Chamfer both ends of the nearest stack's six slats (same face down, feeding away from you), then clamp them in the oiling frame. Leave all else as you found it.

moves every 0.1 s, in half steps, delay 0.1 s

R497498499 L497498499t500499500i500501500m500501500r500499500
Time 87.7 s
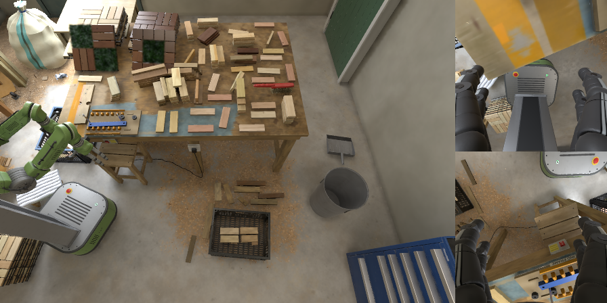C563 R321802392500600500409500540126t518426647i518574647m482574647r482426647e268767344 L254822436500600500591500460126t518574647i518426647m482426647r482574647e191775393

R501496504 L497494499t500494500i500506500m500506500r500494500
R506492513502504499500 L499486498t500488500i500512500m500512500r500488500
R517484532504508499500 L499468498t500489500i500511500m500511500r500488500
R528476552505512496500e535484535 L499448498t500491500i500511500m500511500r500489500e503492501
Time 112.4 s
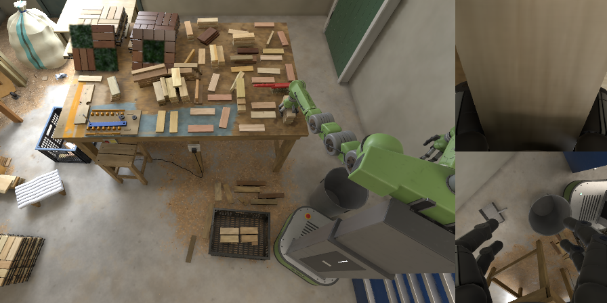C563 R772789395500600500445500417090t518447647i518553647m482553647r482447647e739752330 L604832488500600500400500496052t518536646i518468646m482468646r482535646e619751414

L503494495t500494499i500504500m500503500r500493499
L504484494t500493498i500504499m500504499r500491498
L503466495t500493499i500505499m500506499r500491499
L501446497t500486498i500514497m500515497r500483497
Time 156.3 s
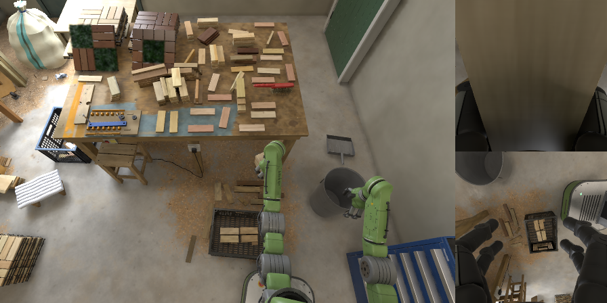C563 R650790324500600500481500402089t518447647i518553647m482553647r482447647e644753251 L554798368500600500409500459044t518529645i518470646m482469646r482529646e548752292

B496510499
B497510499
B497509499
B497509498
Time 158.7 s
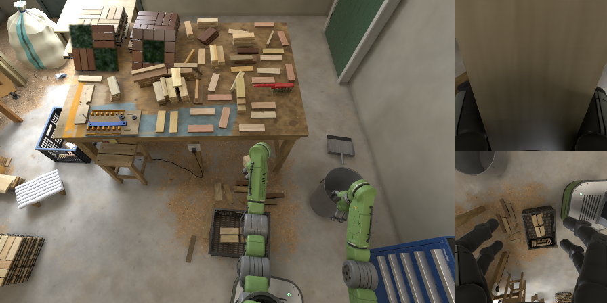C563 R634790320500600500479500402089t518447647i518553647m482553647r482447647e627753247 L539798366500600500408500460044t518529645i518470646m482469646r482529646e532752290

B498506499
B498505499
B498504500
hold
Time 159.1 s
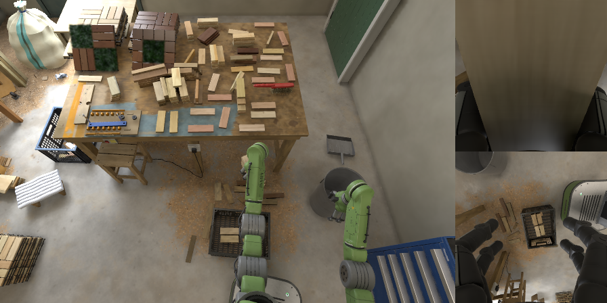C563 R632790320500600500479500402089t518447647i518553647m482553647r482447647e624753247 L536798366500600500408500460044t518529645i518470646m482469646r482529646e529752290

hold
B500501500
B499503499
Lt501472488i499537486m499539484r499465486 B498505499
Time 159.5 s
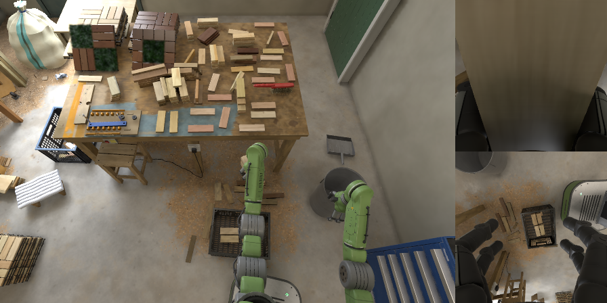C563 R631790319500600500479500402089t518447647i518553647m482553647r482447647e623753247 L536798365500600500408500460044t518529645i518470646m482469646r482529646e528752290

B498506499
B498508499
B497509499
B496509499
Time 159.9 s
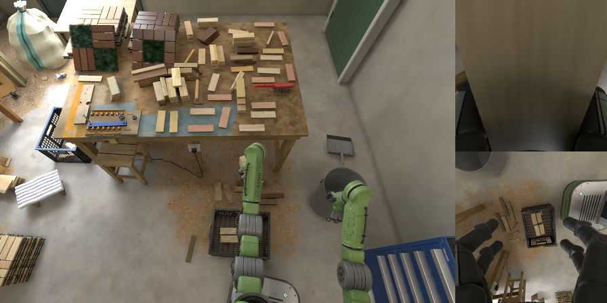C563 R629790319500600500479500402089t518447647i518553647m482553647r482447647e621753246 L534798365500600500408500460043t519529645i518470646m482469646r482529646e526752290

B496509499
B497510499
B497511499
B497510499
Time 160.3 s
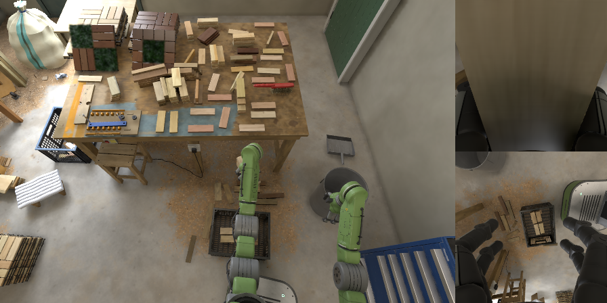C563 R625790318500600500478500402089t518447647i518553647m482553647r482447647e617753245 L530798365500600500408500461043t519529645i518470646m482469646r482529646e522752289

B497509498
B497508499
B497508499
B497507499
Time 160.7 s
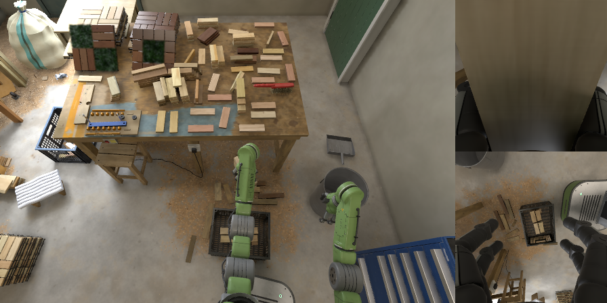C563 R621790318500600500478500402089t518447647i518553647m482553647r482447647e613753245 L526798364500600500408500461043t519529645i518470646m482469646r482529646e519752289

B498505499
B499503500
hold
hold
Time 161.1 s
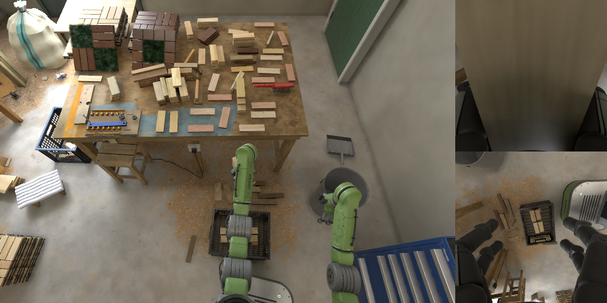C563 R619790317500600500478500402089t518447647i518553647m482553647r482447647e611753244 L524798364500600500408500461043t519529645i518470646m482469646r482529646e516752289

hold
B500501500
hold
B499502499
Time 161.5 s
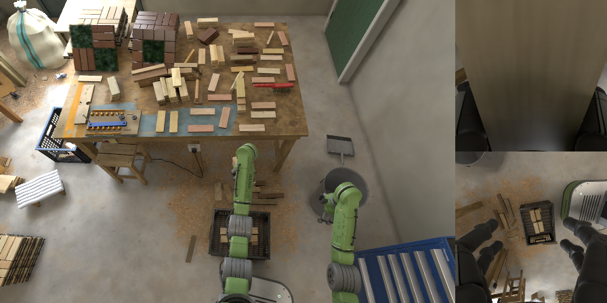C563 R619790317500600500478500402089t518447647i518553647m482553647r482447647e611753244 L525798364500600500408500461043t519529645i518469646m482469646r482529646e516752289

B499502499
B499503499
B499503500
B498504500
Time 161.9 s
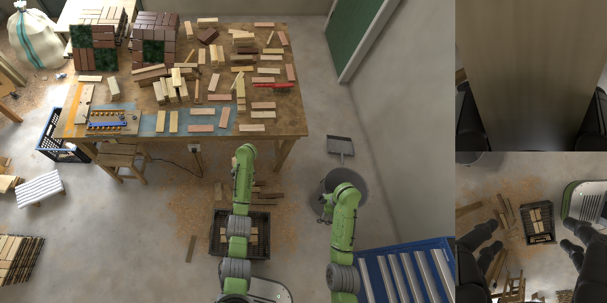C563 R618790317500600500478500403089t518447647i518553647m482553647r482447647e610753244 L524798364500600500408500461043t519529645i518469646m482469646r482529646e515752289

B498504500
B499504499
B499504499
B498505499
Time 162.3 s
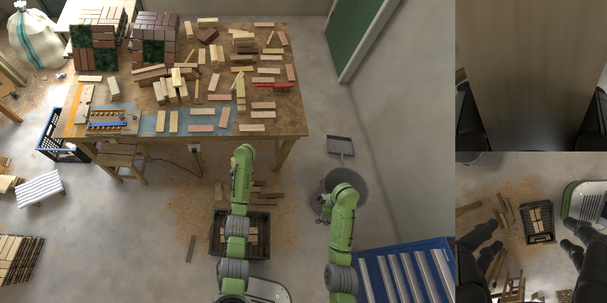C563 R617790316500600500478500403089t518447647i518553647m482553647r482447647e608753244 L522798364500600500408500462043t519529645i518469646m482469646r482529646e514752288

B498505500
B498506500
B498506499
B498507499
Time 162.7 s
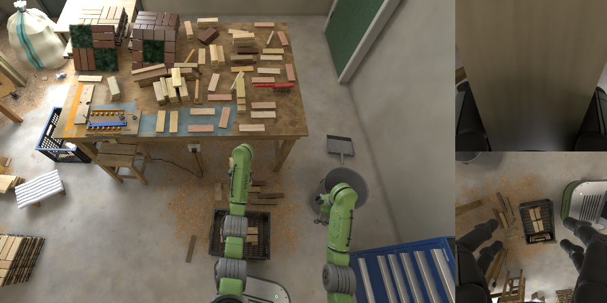C563 R615790316500600500478500403089t518447647i518553647m482553647r482447647e606753244 L520798364500600500408500462043t519529645i518469646m482469646r482529646e512752288

B498507499
B497507499
B497507499
B497508499
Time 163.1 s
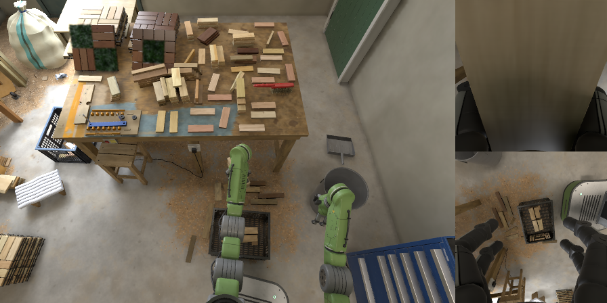C563 R612790316500600500477500403089t518447647i518553647m482553647r482447647e603753243 L517798363500600500408500462043t519529645i518469646m482469646r482529646e509752288

B497509499
B497509499
B497509499
B497509499
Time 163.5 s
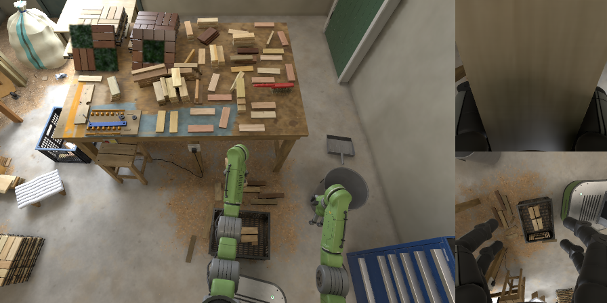C563 R608790315500600500477500403089t518447647i518553647m482553647r482447647e599753242 L514798363500600500407500462043t519529645i518469646m482469646r482529646e505752288

B496510498
B496510499
B496511499
B497511499
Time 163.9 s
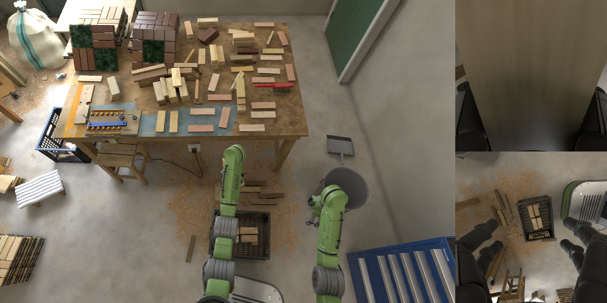C563 R605790314500600500477500403089t518447647i518553647m482553647r482447647e596753242 L511798363500600500407500463043t519529645i518469646m482469646r482529646e502752287

B496511498
B496511498
B496512498
B496512498
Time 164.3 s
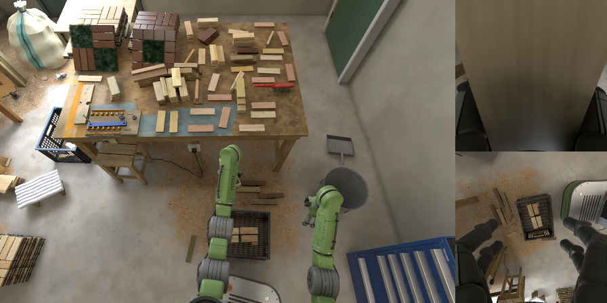C563 R600790313500600500476500403089t518447647i518553647m482553647r482447647e590753241 L506798362500600500407500463043t519529645i518469646m482469646r482529646e497752287

B495512499
B495513499
B496513498
B496514498
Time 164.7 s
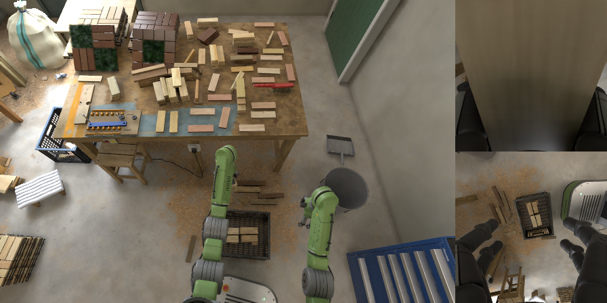C563 R595790312500600500476500403089t518447647i518553647m482553647r482447647e585753240 L502798362500600500407500463043t519529645i518469646m482469646r482529646e491752287

B495514498
B495514498
B495514498
B495514499
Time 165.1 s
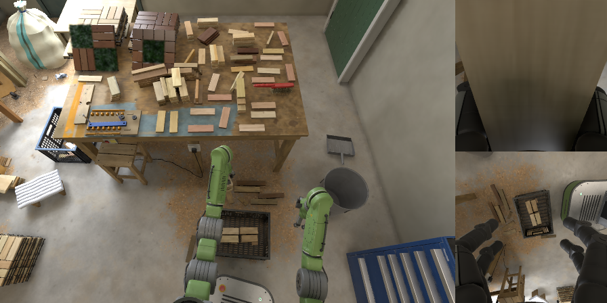C563 R591790312500600500475500403089t518447647i518553647m482553647r482447647e581753239 L497798362500600500407500464043t519529645i518469646m482469646r482529646e487752286

B495514498
B495515498
B495515498
B494515498
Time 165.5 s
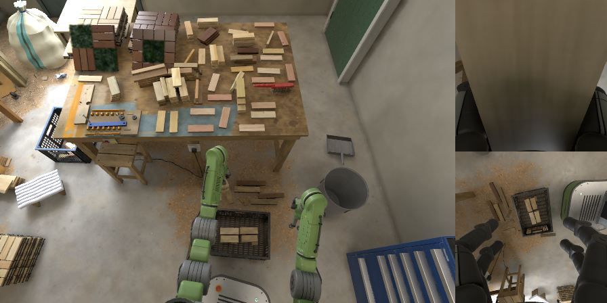C563 R585790311500600500475500403089t518447647i518553647m482553647r482447647e575753239 L492798361500600500407500464043t519529645i518469646m482469646r482529646e482752286

B494515498
B494516498
B495516498
B495516498
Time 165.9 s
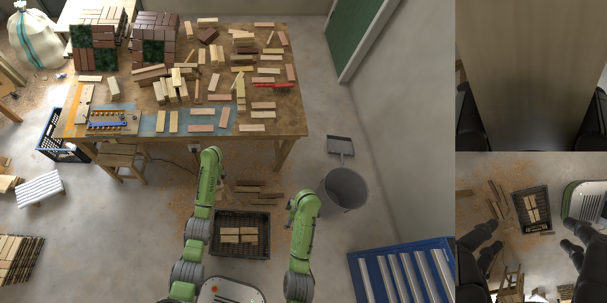C563 R579790310500600500474500403089t518447647i518553647m482553647r482447647e568753238 L486798360500600500406500465043t519529645i518469646m482469646r482529646e475752286

B494517498
B494517498
B494517498
B494516498
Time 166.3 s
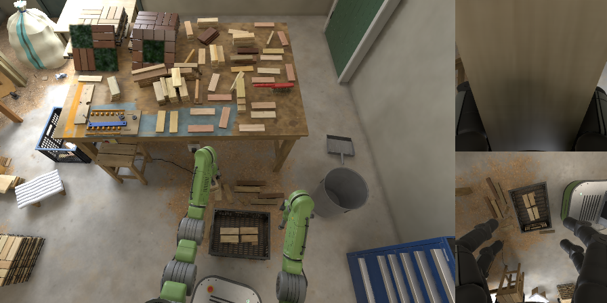C563 R571790309500600500473500404089t518447647i518553647m482553647r482447647e559753237 L479798360500600500406500466043t519529645i518469646m482469646r482529646e467752285

B494517498
B494517498
B494517497
B494517497
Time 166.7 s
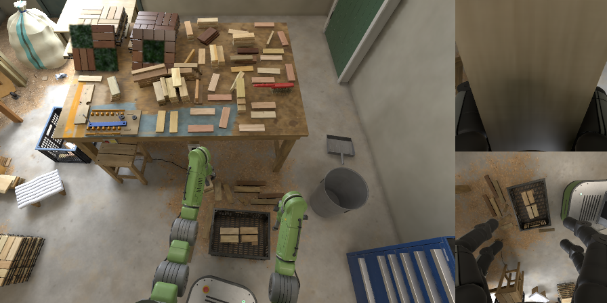C563 R565790308500600500473500404089t518447647i518553647m482553647r482447647e552753236 L473798360500600500406500466043t519529645i518469646m482469646r482529646e460752285

B494517498
B494518498
B494518498
B494518497
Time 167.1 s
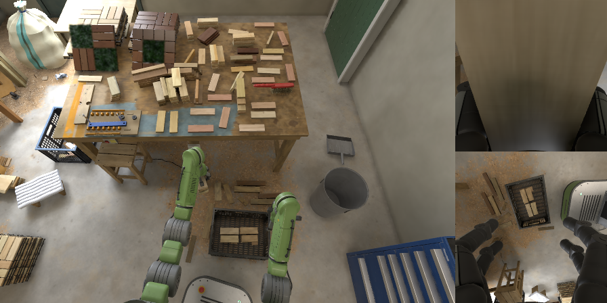C563 R559790307500600500472500404089t518447647i518553647m482553647r482447647e547753235 L467798359500600500406500467043t519529645i518469646m482469646r482529646e455752285

B494517498
B493518498
B493518498
B494518497
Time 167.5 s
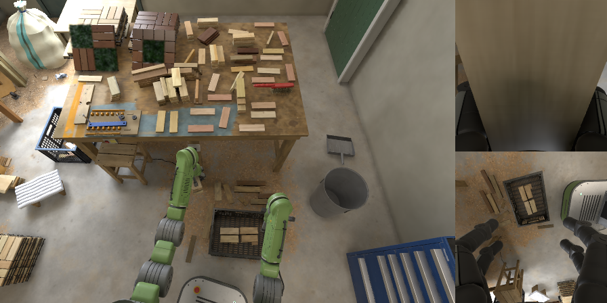C563 R551790306500600500472500404089t518447647i518553647m482553647r482447647e537753234 L460798359500600500405500467043t519529645i518469646m482469646r482529646e446752284

B494518498
B494518498
B493518498
B494518497
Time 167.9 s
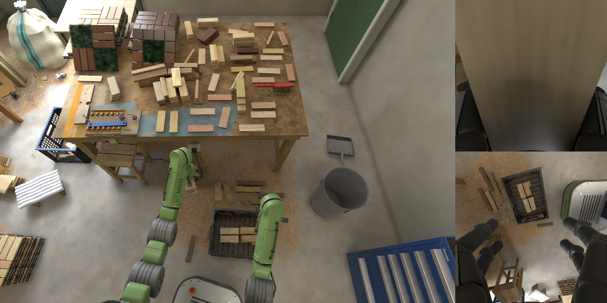C563 R545790305500600500471500404089t518447647i518553647m482553647r482447647e532753233 L454798359500600500405500468043t519529645i518469646m482469646r482529646e441752284

B494518497
B494518498
B493518498
B493518498
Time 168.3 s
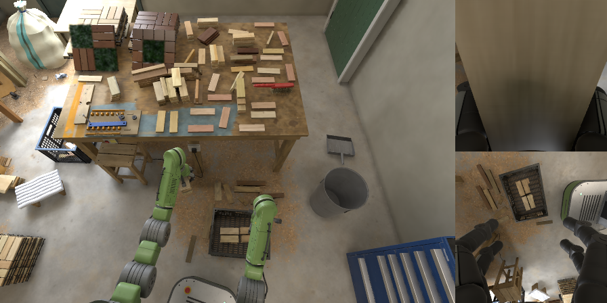C563 R537790304500600500470500405089t518447647i518553647m482553647r482447647e522753232 L446798359500600500405500469043t519529645i518469646m482469646r482529646e432752284

B494518497
B494517498
B494517498
Lt499472489i501537486m501539484r501465486 B494518498
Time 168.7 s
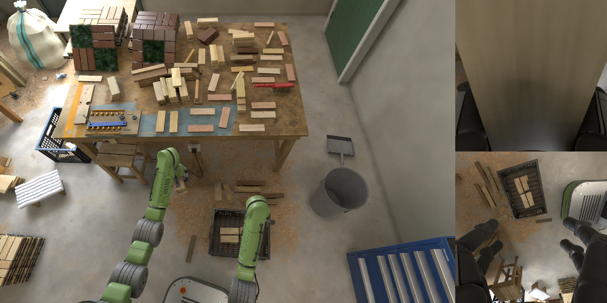C563 R530790303500600500470500405089t518447647i518553647m482553647r482447647e515753232 L439798358500600500405500469043t519529645i518469646m482469646r482529646e425752284

Li501537486m501539484r501465486 B494518497
Li501537486m501539484r501465486 B494517497
Li501537486m501539484r501465486 B494517498
Li501537486m501539484r501465486 B494518498
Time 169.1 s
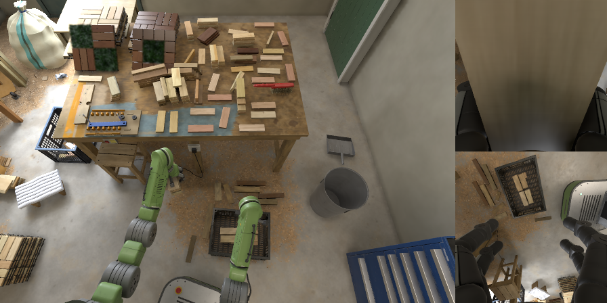C563 R524790303500600500469500405089t518447647i518553647m482553647r482447647e510753231 L434798358500600500405500470043t518529645i518470646m482469646r482529646e420752284

Li501537486m501539484r501465486 B494517498
Li501537486m501539484r501465486 B494517498
Li501537486m501539484r501465486 B494517498
Li501537486m501539484r501465486 B494517498
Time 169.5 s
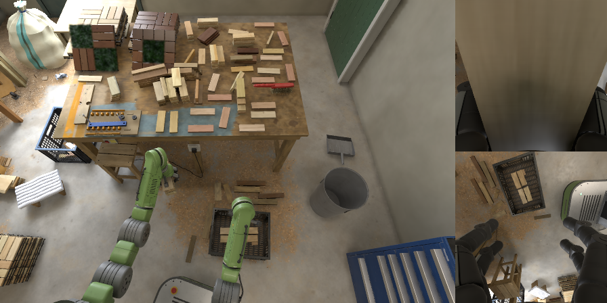C563 R517790302500600500468500405089t518447647i518553647m482553647r482447647e502753231 L427798358500600500404500470043t518529645i518470646m482469646r482529646e413752284

B494516498
B494516498
B494516498
B494516498
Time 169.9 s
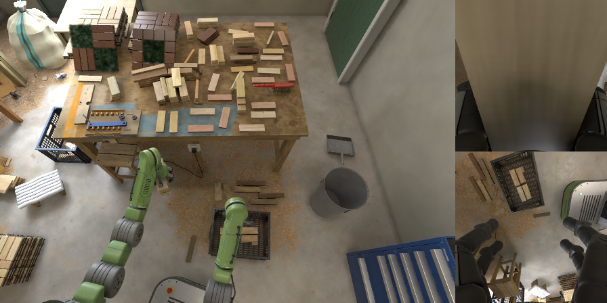C563 R511790301500600500468500405089t518447647i518553647m482553647r482447647e495753230 L421798358500600500404500471043t518529645i518470646m482469646r482529646e406752284

B495516498
B495516498
B495516498
B494515498
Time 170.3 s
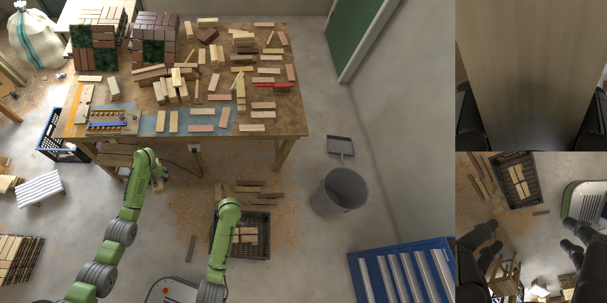C563 R504790301500600500467500405089t518447647i518553647m482553647r482447647e489753230 L415798358500600500404500472043t518529645i518470646m482469646r482529646e400752284

B495515498
B495515498
B495515498
B495514498
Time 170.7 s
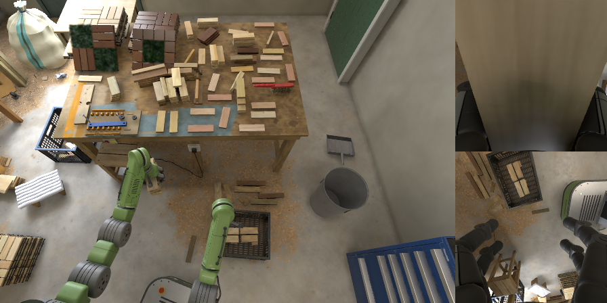C563 R498790300500600500467500406089t518447647i518553647m482553647r482447647e481753229 L409798358500600500404500472043t518529645i518470646m482469646r482529646e392752284

B495514498
B495513498
B495513498
B495513498
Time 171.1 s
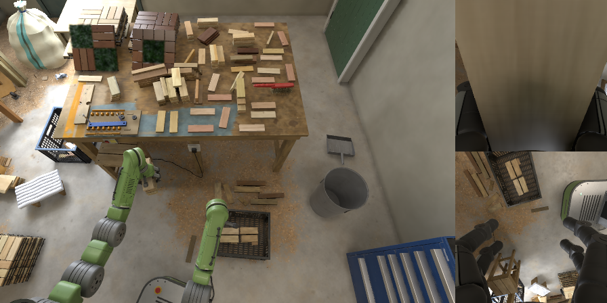C563 R493790300500600500466500406089t518447647i518553647m482553647r482447647e476753229 L405798358500600500404500473043t518529645i518470646m482469646r482529646e388752284

B495513498
B496513499
B496512499
B496512498
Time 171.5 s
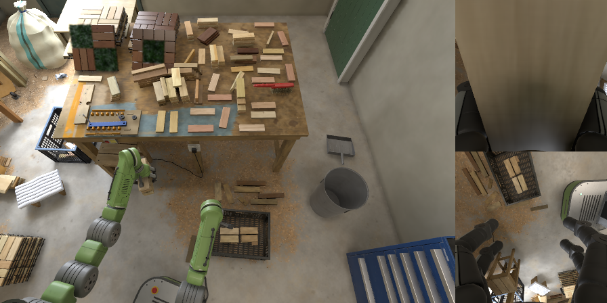C563 R487790300500600500466500406089t518447647i518553647m482553647r482447647e470753229 L399798358500600500404500473043t518529645i518470646m482469646r482529646e382752285

B496511498
B496511499
B496511499
B496511498
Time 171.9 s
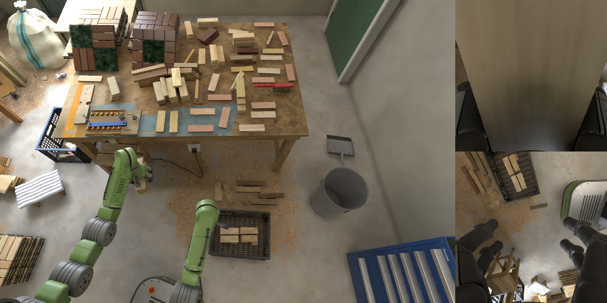C563 R483790299500600500465500406089t518447647i518553647m482553647r482447647e465753228 L395798358500600500404500474043t518529645i518470646m482469646r482529646e377752285

B496511498
B496510499
B497510499
B497509499
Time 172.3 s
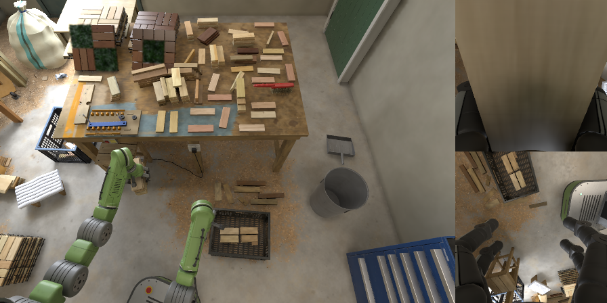C563 R479790299500600500465500406089t518447647i518553647m482553647r482447647e461753228 L391798358500600500403500474043t518529645i518470646m482469646r482529646e373752285

B497509499
B497508499
B497508499
B497508499
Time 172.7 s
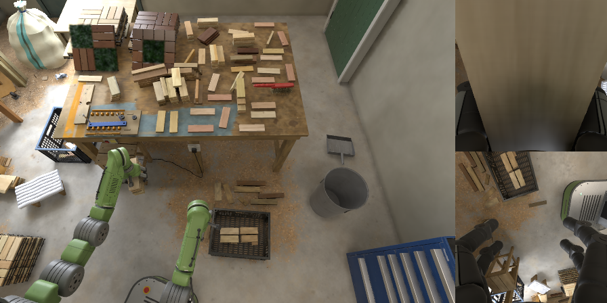C563 R476790299500600500465500406089t518447647i518553647m482553647r482447647e458753228 L389798359500600500403500474043t518529645i518470646m482469646r482529646e370752285

B497508499
B498507499
B498507499
B498506499
